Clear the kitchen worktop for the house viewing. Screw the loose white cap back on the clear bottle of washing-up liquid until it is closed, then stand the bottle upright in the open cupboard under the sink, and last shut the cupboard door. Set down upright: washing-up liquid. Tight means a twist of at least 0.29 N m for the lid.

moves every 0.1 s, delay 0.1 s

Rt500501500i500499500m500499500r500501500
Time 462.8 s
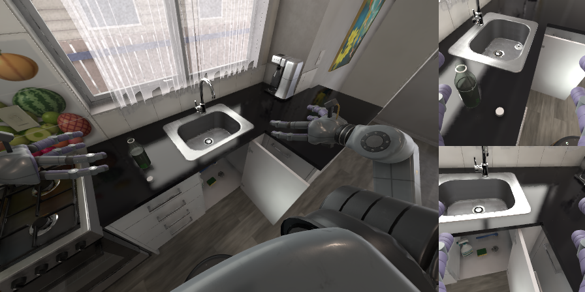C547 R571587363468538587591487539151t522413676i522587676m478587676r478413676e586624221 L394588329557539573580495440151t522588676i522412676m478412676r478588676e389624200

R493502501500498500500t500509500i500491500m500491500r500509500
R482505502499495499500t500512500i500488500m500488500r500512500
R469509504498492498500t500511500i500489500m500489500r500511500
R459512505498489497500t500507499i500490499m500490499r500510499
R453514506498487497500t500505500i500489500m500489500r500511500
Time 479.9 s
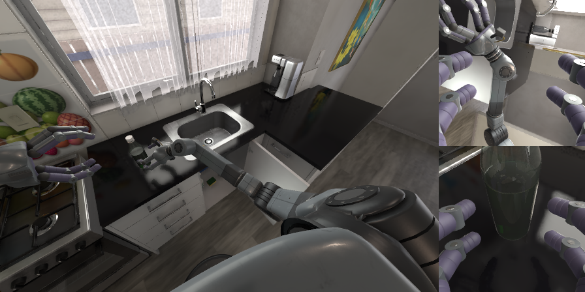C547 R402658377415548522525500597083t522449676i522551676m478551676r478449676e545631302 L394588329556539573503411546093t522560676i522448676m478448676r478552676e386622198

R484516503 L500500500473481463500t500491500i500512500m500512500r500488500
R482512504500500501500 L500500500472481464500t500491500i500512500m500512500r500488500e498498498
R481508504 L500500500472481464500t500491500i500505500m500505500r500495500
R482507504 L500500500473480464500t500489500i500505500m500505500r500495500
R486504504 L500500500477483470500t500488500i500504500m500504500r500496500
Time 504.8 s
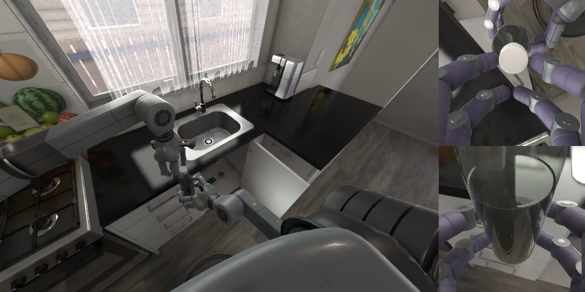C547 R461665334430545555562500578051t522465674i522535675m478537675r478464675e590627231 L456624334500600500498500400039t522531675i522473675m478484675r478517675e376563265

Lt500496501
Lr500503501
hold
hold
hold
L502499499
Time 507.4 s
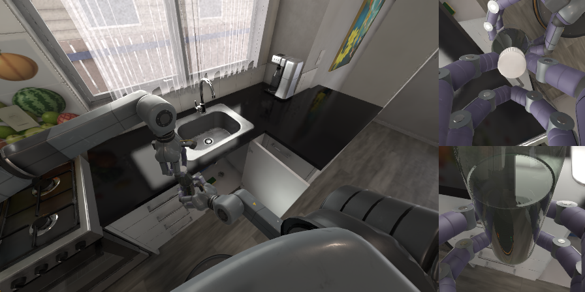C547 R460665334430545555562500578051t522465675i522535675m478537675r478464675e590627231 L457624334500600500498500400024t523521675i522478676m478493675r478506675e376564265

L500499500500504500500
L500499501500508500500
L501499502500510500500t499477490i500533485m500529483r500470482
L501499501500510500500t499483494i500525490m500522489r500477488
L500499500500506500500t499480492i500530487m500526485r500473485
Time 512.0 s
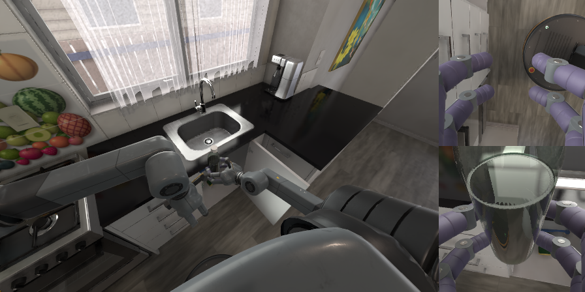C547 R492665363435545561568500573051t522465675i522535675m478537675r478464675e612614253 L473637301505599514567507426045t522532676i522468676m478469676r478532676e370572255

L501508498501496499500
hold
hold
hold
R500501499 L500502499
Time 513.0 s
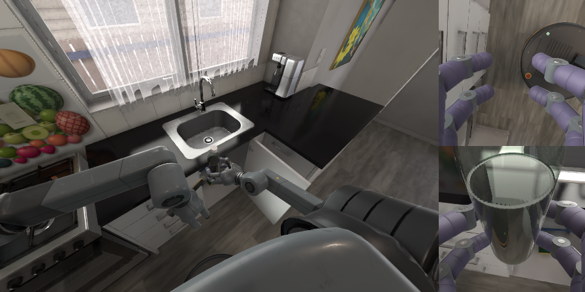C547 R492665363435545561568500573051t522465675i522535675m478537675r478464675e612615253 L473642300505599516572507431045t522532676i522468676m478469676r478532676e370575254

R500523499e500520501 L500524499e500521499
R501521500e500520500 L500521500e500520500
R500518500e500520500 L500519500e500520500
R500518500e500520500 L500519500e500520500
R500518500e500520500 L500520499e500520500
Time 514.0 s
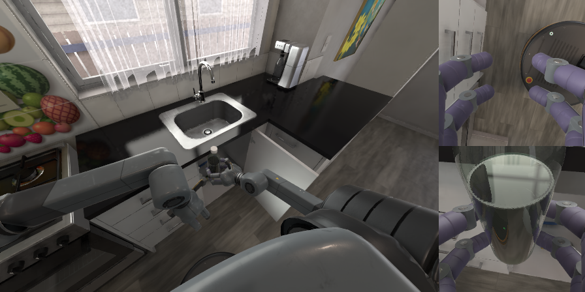C547 R491666363435545561568500573051t522465675i522535675m478537675r478464675e612614254 L473643300505599516572507431045t522532676i522468676m478469676r478532676e370575254

R500518499e500519499 L500518499e500519500
R500517499e500519499 L500518500e500519500
R500518499e500519500 L500519500e500520500
R500518500e501520500 L500519499e500520500
R500520500e500521500 L500521499e500520500
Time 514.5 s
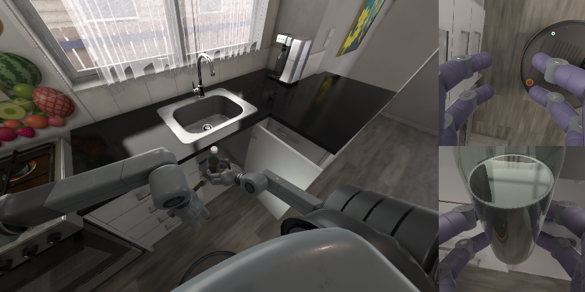C547 R492667363435545561568500573051t522465675i522535675m478537675r478464675e612614254 L473643300505599516572507431045t522532676i522468676m478469676r478532676e370575254

R500519500e500520500 L500521500e500520500
R500518499e500519500 L500519500e500520500
R500517499e500519499 L500518500e500519500
R501518499e500519499 L500518499e500519500
R501518500e500519500 L500519499e500519500
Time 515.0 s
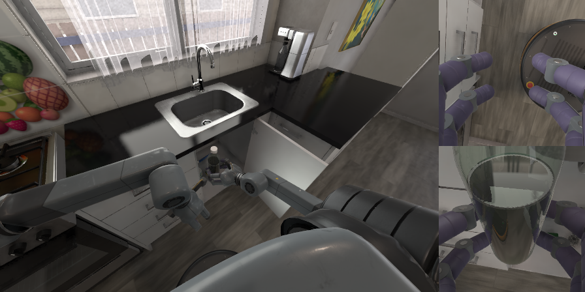C547 R491667363435545561568500573051t522465675i522535675m478537675r478464675e612614254 L473643300505599516572507431045t522532676i522468676m478469676r478532676e370575253

R500518500e500520500 L500519500e500520500
R500518500e500520500 L500519500e500520500
R500515500e500520498 L500516500e500518500
R500510499e500517498 L500511500e499515500
R500505499e500511499 L500506499e500509500
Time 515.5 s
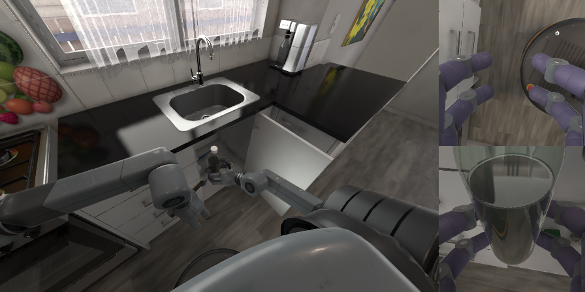C547 R492665363435545561568500573051t522465675i522535675m478537675r478464675e612615253 L473642300505599516572507431045t522532676i522468676m478469676r478532676e370575254

Re500504500
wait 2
L500501500
hold
R500500499
R500503499 L500503500
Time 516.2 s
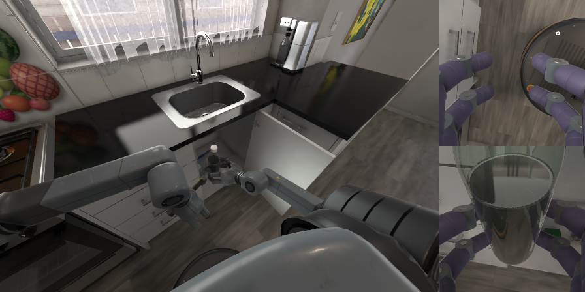C547 R492664363435545561568500573051t522465675i522535675m478537675r478464675e612614253 L473641300505599516572507431045t522532676i522468676m478469676r478532676e370574254

R500507500e500507500 L500508500e500508500
R500511500e500514499 L500513500e500514500
R500516500e500518499 L500517499e500518500
R500519500e500519500 L500520499e500519499
R501523499e501519501 L500524500e500521499
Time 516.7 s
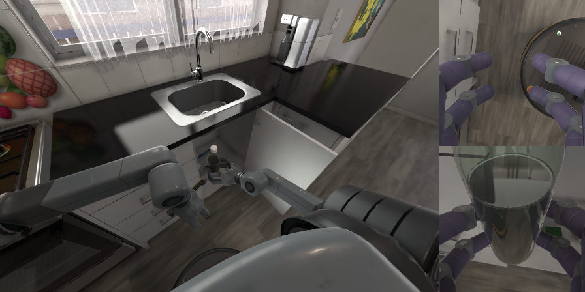C547 R492665363435545561568500573051t522465675i522535675m478537675r478464675e612616253 L473642300505599516572507431045t522532676i522468676m478469676r478532676e370575254

R501524499e501520501 L500525500e500522499
R500521500e500521500 L500522500e500521500
R500518500e500521500 L500519500e500520500
R500520500e500521500 L500521500e500521500
R500521500t500520494m500468490r500532490e500521500 L500522499e500522499
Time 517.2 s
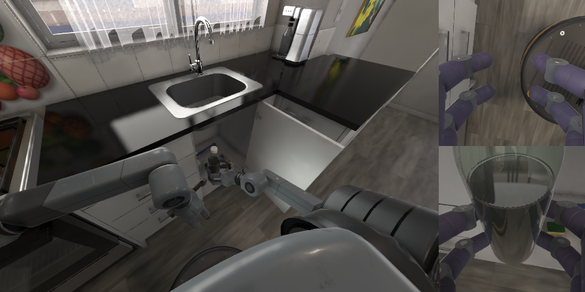C547 R492666363435545561568500573051t522465675i522535675m478537675r478464675e612614253 L473643300505599516572507431045t522532676i522468676m478469676r478532676e370574254

R500519500e500520500 L500520499e500521499
R500517500e500519499 L500518500e500519500
R501517499e500519499 L500518500e500518500
R501519499e501519500 L500520500e500519500
R500519500e500520500 L500520499e500520500
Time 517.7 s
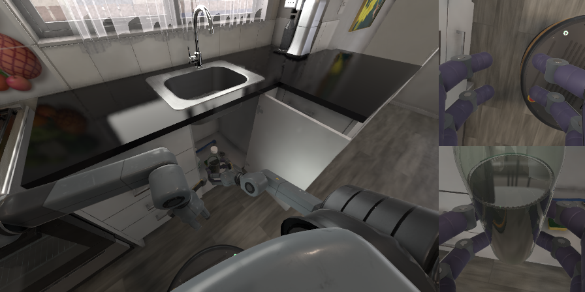C547 R492666363435545561568500573051t522465675i522535675m478537675r478464675e612614253 L473643300505599516572507431045t522532676i522468676m478469676r478532676e370575254

R500518500e500520500 L500519500e500520500
R500518500e500520500 L500519500e500520500
R500520499e500520500 L500521500e500520500
R500519499e500520499 L500519500e500520500
R500518500e500520499 L500519500e500520500
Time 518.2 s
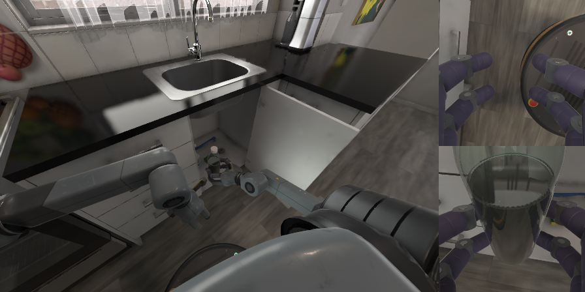C547 R492667363435545561568500573051t522465675i522535675m478537675r478464675e612614254 L473643300505599516572507431045t522532676i522468676m478469676r478532676e370575254

R500518500e500520500 L501519499e500520500
R500519500e500520500 L500521499e500520500
R500519500e500520500 L500520500e500520499
R500518500e500519500 L500519500e500520499
R501517499e501518499 L500518500e500518500
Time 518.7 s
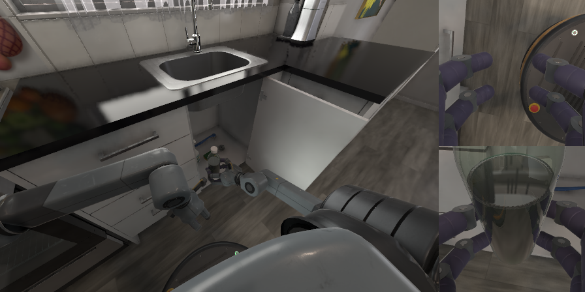C547 R491667363435545561568500573051t522465675i522535675m478537675r478464675e612615254 L474643300505599516572507431045t522532676i522468676m478469676r478532676e370576254

R501518499e501519499 L500519500e500519500
R500517500e500520499 L500518500e500519500
R500514500e500520499 L500515499e499518500
R500509500e500516498 L500510499e499513500
R500505499e500508499 L500505500e500507500
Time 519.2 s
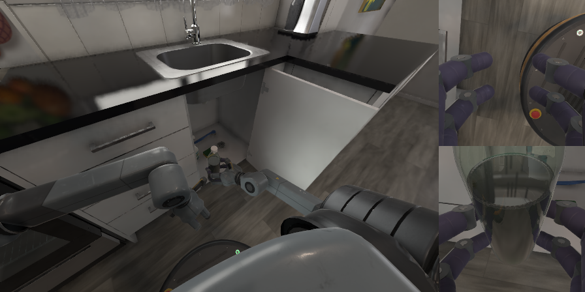C547 R492665363435545561568500573051t522465675i522535675m478537675r478464675e612615253 L474642300505599516572507431045t522532676i522468676m478469676r478532676e370575254

Re500502500
hold
hold
hold
R502508508
R504519517500500499500
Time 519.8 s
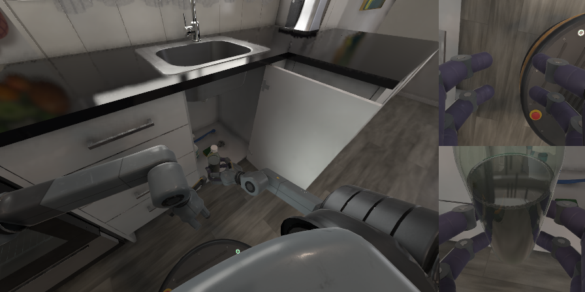C547 R492665364435545561568500573051t522465675i522535675m478537675r478464675e612614255 L474641300505599516572507431045t522532676i522468676m478469676r478532676e370574254

R506529526
R507534530499500499500
R507531528
R506526523
R506524521
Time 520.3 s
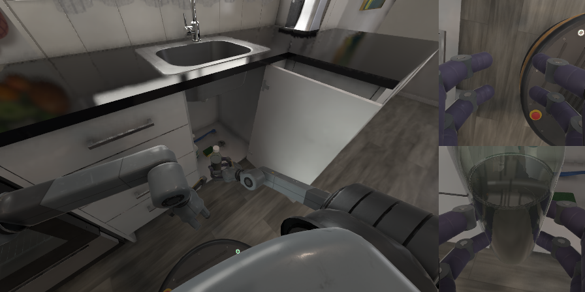C547 R495681377435547560568500573051t522465675i522535675m478537675r478464675e613610277 L474641300505599516572507431045t522532676i522468676m478469676r478532676e370574254

R506523521499500499500
R507522521
R506521519
R507522520e488491530
R506525522499500499500e484497526
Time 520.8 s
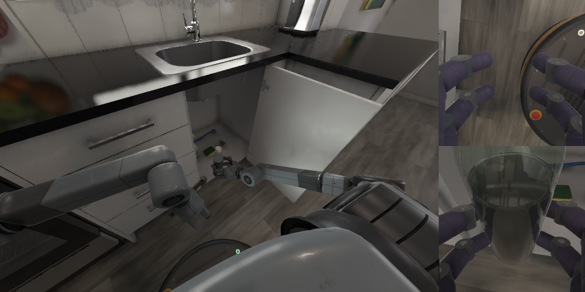C547 R497693388436547560569500573051t522465675i522535675m478537675r478464675e611602297 L474641300505599516572507431045t522532676i522468676m478469676r478532676e370574254

R506527525e480500525
R506529527499500498500e476502525
R505531528e472504526
R502531530
R496527530499500499500
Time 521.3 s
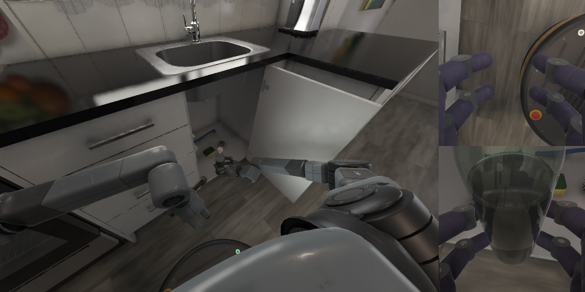C547 R501710402436549560568500573051t522465675i522535675m478537675r478464675e599603311 L473641300505599516572507431045t522532676i522468676m478469676r478532676e370574254

R488522528e458506524
R480517526e455506521
R477514524e455507517
R480512518e459507512
R486511513e466506507
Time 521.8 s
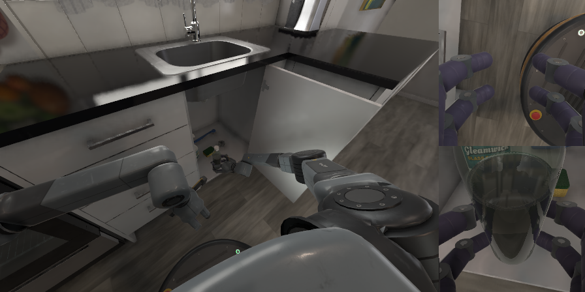C547 R493723418436549559568500574051t522465675i522535675m478537675r478464675e571607325 L474641300505599516572507431045t522532676i522468676m478469676r478532676e370574254

R493511507
R497512502
R500512500
R500510500
R500506500
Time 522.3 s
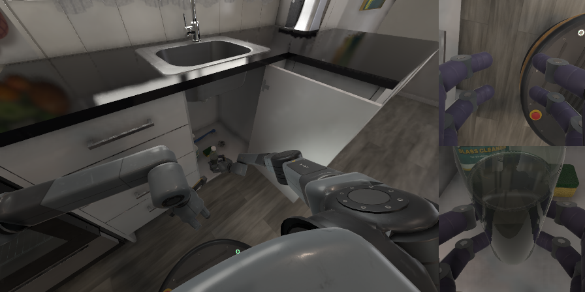C547 R490729421436549559568500573051t522465675i522535675m478537675r478464675e560611325 L474641300505599516572507431045t522532676i522468676m478469676r478532676e370574254

hold
hold
Rt500519494i499473492m499469491r499530491
Rt500509498i500486497m500485497r500515497
Rt500499500i500500501m500500501r500500501
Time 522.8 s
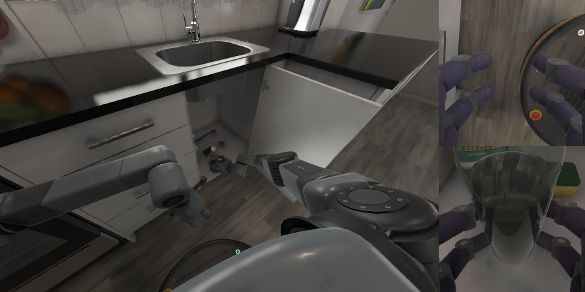C547 R489730421436549559568500573051t522465675i522535675m478537675r478464675e558611325 L474641300505599516572507431045t522532676i522468676m478469676r478532676e370574254

Rt500498500i500501500m500501500r500499500
Rt500498500i500502500m500502500r500498500
Rt500498499i500503499m500503499r500498499
Rt500492500i500509500m500508500r500493500
Rt500489501i500512500m500510500r500490500
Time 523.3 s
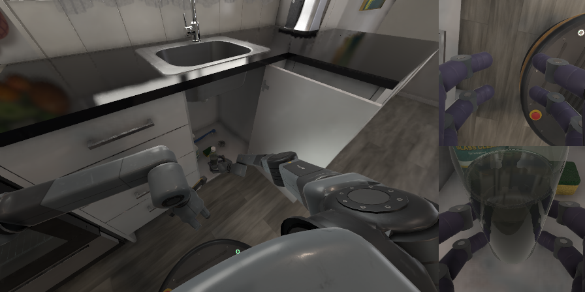C547 R490730421437550559568500573059t522461675i522539676m478541675r478459676e558612325 L474641300505599516572507431045t522532676i522468676m478469676r478532676e370574254

Ri500508500m500506500r500493500
Rt500497500m500502500r500497500
hold
hold
R501500498
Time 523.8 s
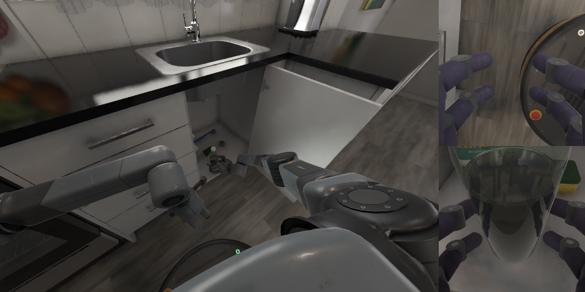C547 R490730421437550559568500573078t522452675i522549676m478549675r478451676e558612325 L474641300505599516572507431045t522532676i522468676m478469676r478532676e370574254

R509497492
R518492484
R527488478
R530484473
R532485471
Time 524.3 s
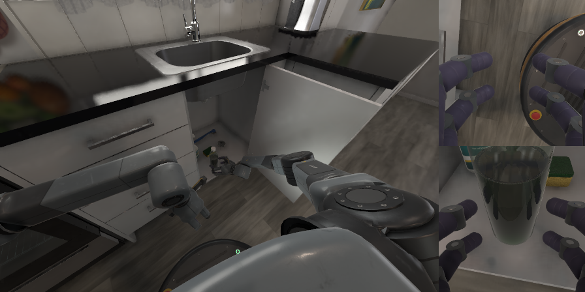C547 R496728415437550560569500573078t522452675i522549676m478549675r478451676e573609323 L473641300505599516572507431045t522532676i522468676m478469676r478532676e370574254

R533486471
R536490469
R540492467
R541494465
R542495465500499500500
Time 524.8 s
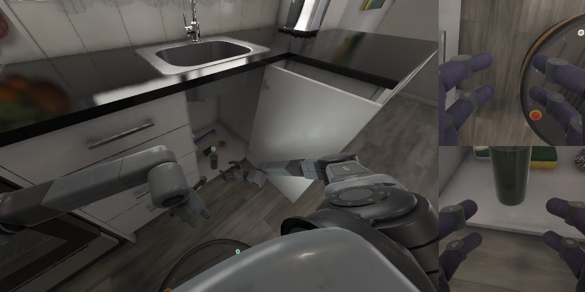C547 R515721397437550559569500573078t522452675i522549676m478549675r478451676e598600314 L473641300505599516572507431045t522532676i522468676m478469676r478532676e370574254

R542495465
R542495466500499501500
R542495465
R542495465500499500500
R542495466
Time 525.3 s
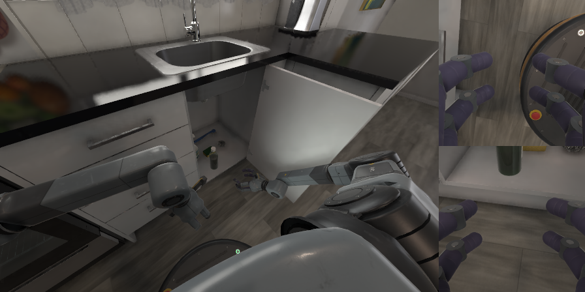C547 R538718378437551559568500573078t522452675i522549676m478549675r478451676e613589305 L474641300505599516572507431045t522532676i522468676m478469676r478532676e370574254

R542495466500498500500
R542495465
R542493465500498500500t500499500m500501500r500499500
R541491465500498500500
R541490466500498500500
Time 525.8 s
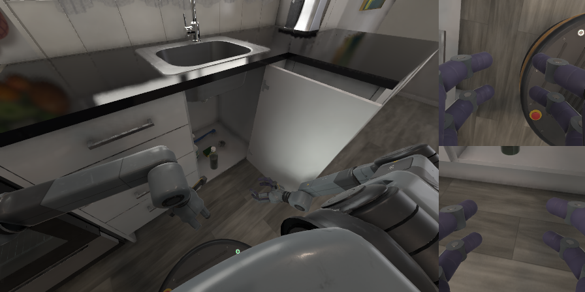C547 R561714359436551557566499575078t522452675i522549676m478549675r478451676e621578300 L473641300505599516572507431045t522532676i522468676m478469676r478532676e370574254

R541490466500497500500
R540488466499496500500
R540487466499496499500
R540487467500496499500
R542487469499496499500
